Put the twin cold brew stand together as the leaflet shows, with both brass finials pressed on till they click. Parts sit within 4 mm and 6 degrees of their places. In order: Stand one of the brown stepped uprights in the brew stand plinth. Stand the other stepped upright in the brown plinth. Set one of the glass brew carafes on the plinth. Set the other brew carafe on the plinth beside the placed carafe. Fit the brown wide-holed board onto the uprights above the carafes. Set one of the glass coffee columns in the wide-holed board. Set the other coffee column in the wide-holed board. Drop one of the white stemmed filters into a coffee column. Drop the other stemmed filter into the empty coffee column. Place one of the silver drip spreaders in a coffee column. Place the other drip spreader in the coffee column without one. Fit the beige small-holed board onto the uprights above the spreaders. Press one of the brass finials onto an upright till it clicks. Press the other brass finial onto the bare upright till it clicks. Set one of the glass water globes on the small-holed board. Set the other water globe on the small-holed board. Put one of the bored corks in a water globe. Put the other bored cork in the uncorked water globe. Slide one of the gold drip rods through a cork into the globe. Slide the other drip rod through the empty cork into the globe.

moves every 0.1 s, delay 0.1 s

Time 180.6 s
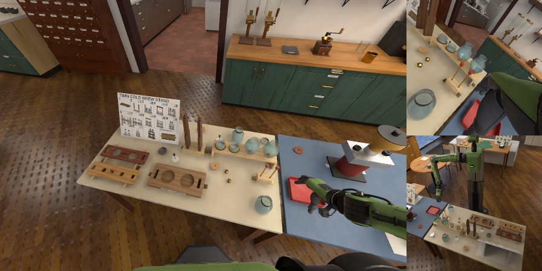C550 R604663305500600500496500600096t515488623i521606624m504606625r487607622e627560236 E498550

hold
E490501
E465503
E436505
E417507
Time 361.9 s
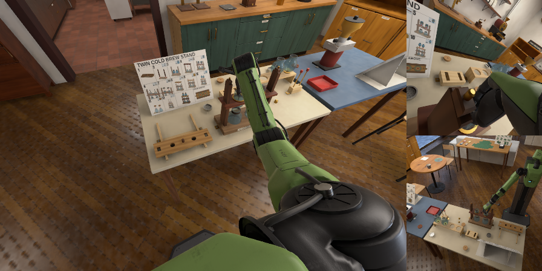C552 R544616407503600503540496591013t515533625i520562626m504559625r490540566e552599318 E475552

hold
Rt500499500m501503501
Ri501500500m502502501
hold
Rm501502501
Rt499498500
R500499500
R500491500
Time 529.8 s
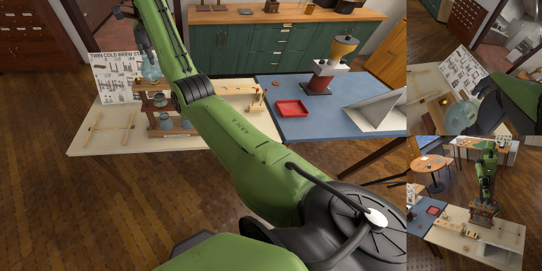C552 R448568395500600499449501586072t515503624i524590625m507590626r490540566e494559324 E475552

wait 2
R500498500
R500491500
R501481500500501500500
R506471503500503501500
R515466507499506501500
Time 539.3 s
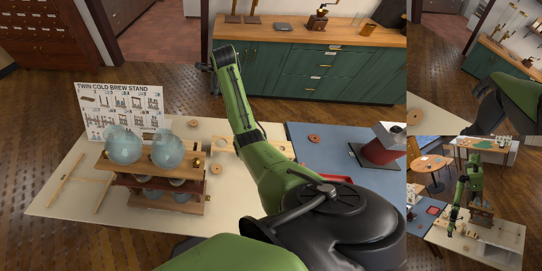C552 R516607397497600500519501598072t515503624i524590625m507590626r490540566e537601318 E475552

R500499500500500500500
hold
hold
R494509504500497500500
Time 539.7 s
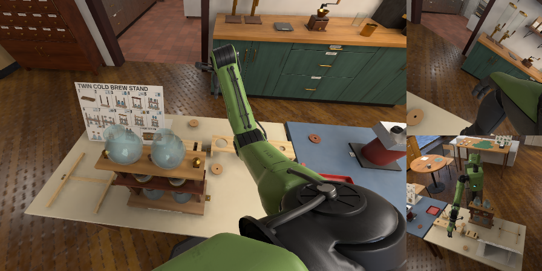C552 R516607397497600500519501598072t515503624i524590625m507590626r490540566e537601318 E475552

R487520509500494500500
R479534512499491499500
R473543513500488499500
R469549512500487499500
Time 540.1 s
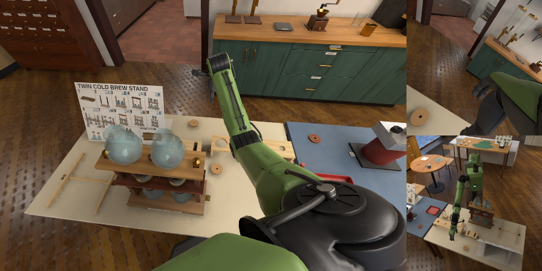C552 R506622402499600499504501600072t515503624i524590625m507590626r490540566e532603316 E475552

R468551509501487499500
R467553505501487500500
R467554501501488500500
R470551497501489500500
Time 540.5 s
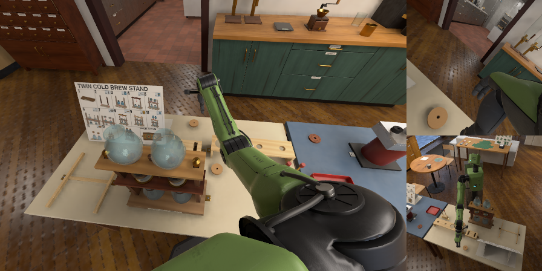C552 R495642404500600499488501599072t515503624i524590625m507590626r490540566e525606313 E475552

R474547495502490500500
R481537495501493500500
R489526496501496500500
R495513498501498500500
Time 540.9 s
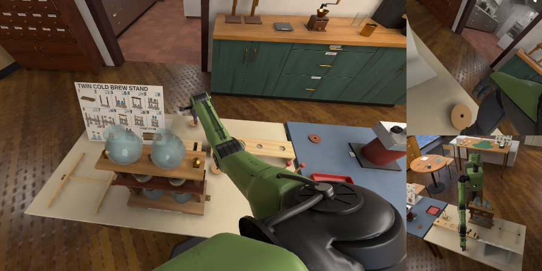C552 R487657403500600500478500598072t515503624i524590625m507590626r490540566e521607311 E475552

hold
hold
R500500500
R500502500
R500509500
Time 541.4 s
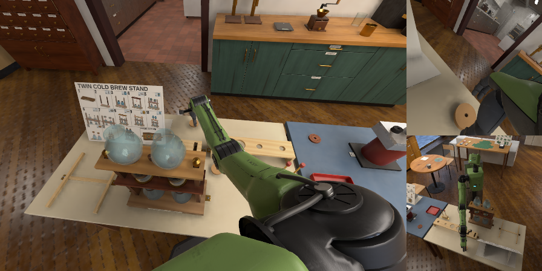C552 R486659402500600500477500597072t515503624i524590625m507590626r490540566e520607311 E475552

R500516499
R499518499500499500500
R499515500
R500508500
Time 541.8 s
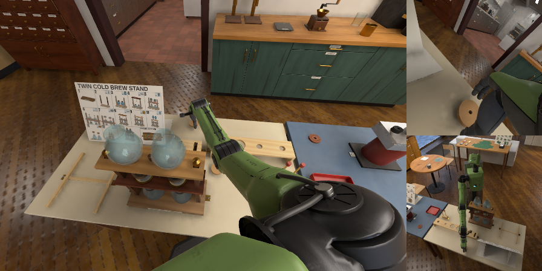C552 R486665402500600500476500597072t515503624i524590625m507590626r490540566e520607311 E475552

hold
hold
hold
Rt500505500i500494500m500495500
hold
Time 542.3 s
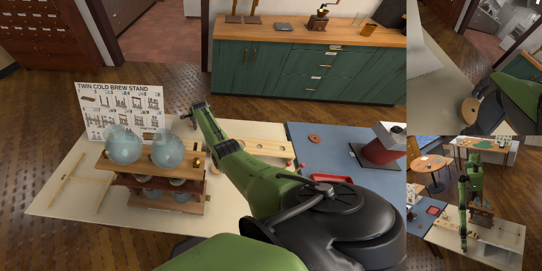C552 R486666402500600500476500597070t515504624i524589625m507589626r490540566e520607311 E475552

Rt500505500i500495500m500495500
Rt500505500i500495500m500495500
Ri500495500m500495500
Rt500504500i500495500m500495500
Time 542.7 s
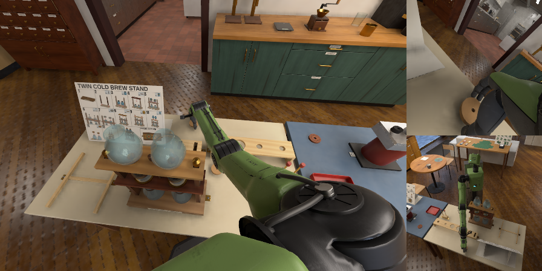C552 R486666402500600500476500597058t515510624i524582625m507583626r490540566e520607311 E475552

Rt500504500i500495500m500494500
Rt500504500i500495500m500494500
Rt500504500i500495500m500494500
Rt500501500i499500500m500499499
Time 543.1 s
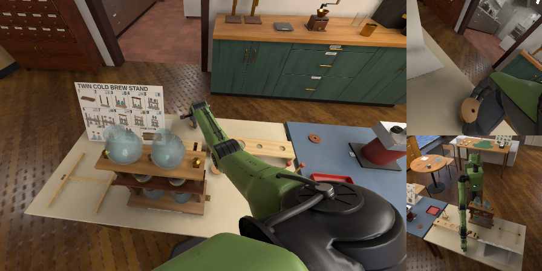C552 R486666402500600500476500597049t515513624i524577625m507577626r490540566e520607311 E475552

Rt500506500i499499500m500498499
Rt500512498i499496499m500496498r500500497
Rt500514498i500494499m500494498
Rm499493498r500500497
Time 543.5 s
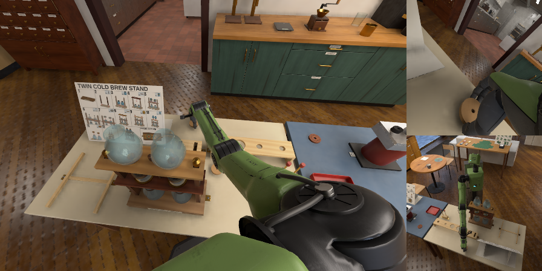C552 R486666402500600500476500597047t515514624i523576625m507577625r490540564e520607311 E475552

Rt501513498i500493499m499492498r500500497
hold
Ri499493499r500500497
hold
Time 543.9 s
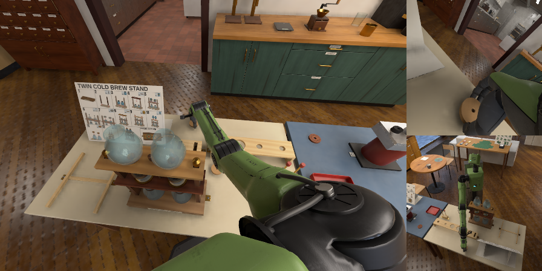C552 R486666402500600500476500597046t515515624i524576625m506576625r490540561e520607311 E475552

Rt501513499m501493499r500501497
R500495500
R500488501
R502478500500501500500r500501499
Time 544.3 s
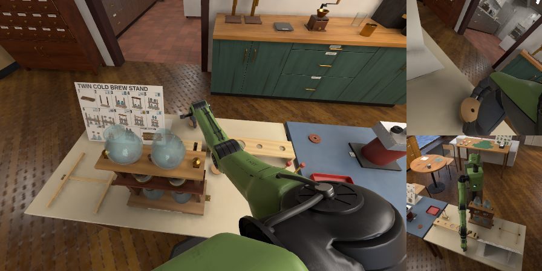C552 R486664402500600500476500597046t515514624i524576625m506576625r490541557e520607311 E475552

R504469497500502500500
R508460492500504501500
R512455486499505501500r500501499
R515453479499506501500
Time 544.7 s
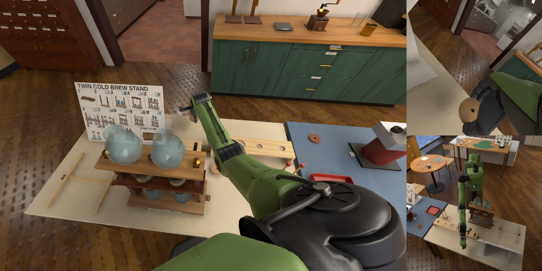C552 R489648399499600500481500598046t515514624i524576625m506576625r490542557e524611308 E475552

R515452475499506501500
R515451474499506500500
R514449477499506500500
R512447483499506500500
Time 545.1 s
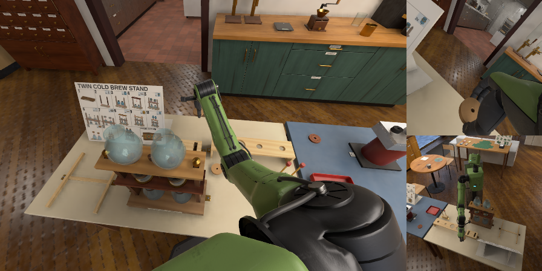C552 R496625388498600500491500600046t515514624i524576625m506576625r490543556e528614306 E475552

R510445491499506501500
R508445498499506501500
R507448503499505501500
R505457505499504501500
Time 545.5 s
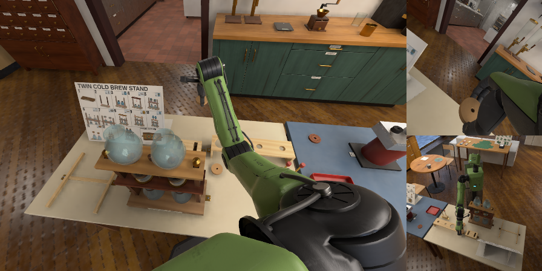C552 R499605387496600500498500600046t515514624i524576625m506576625r490543556e528606314 E475552

R504469504
R502482503499501500500
R501492502500501500500
hold
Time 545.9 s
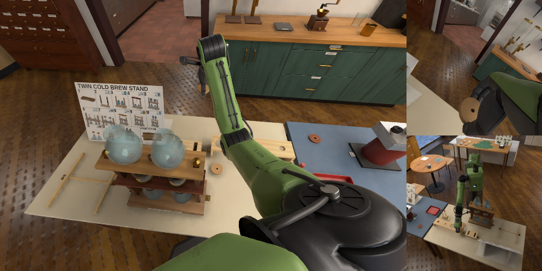C552 R500596388496600499501501600046t515514624i524576625m506576625r490543556e526600319 E475552

hold
hold
B497500501
B489500504
B478500508
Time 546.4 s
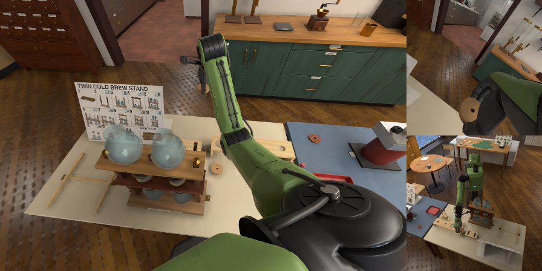C552 R500597388496600499501501600046t515514624i524576625m506576625r490543556e527600318 E475552

R501498497 B465500511
B454499514
B446499518
B439499519
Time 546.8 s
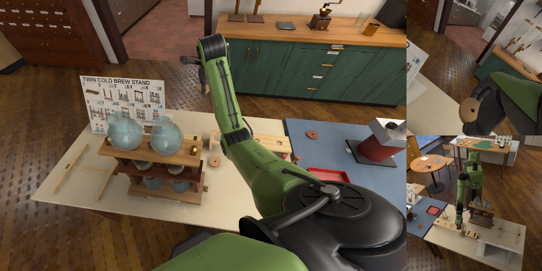C552 R500597388496600499501501600046t515514624i524576625m506576625r490543556e527600316 E475552

B435499520
R500499499 B433499521
B432499521
R499500500500500500500 B435499520
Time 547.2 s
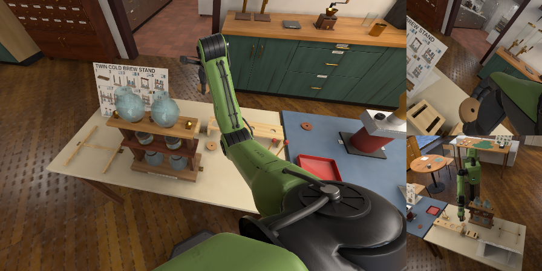C552 R500597388495600499501501600046t515514624i524576625m506576625r490543556e527600318 E475552

B441499520
B448499517
B456499514
R500501501 B467499510
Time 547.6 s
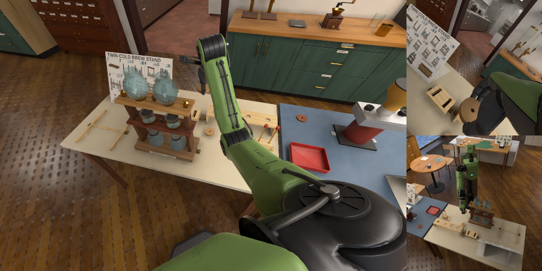C552 R500596388495600500501500600046t515514624i524576625m506576625r490543556e527600317 E475552

B479500505
hold
hold
hold
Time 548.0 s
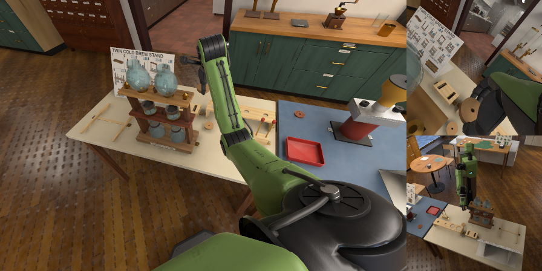C552 R500596388495600500501500600046t515514624i524576625m506576625r490543556e526600319 E475552

hold
hold
hold
hold
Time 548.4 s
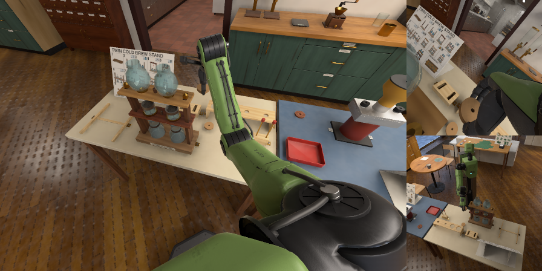C552 R500596388495600499501501600046t515514624i524576625m506576625r490543556e527600319 E475552

hold
R494495510500499501500
R488488520499498501500
R479480532499497502500
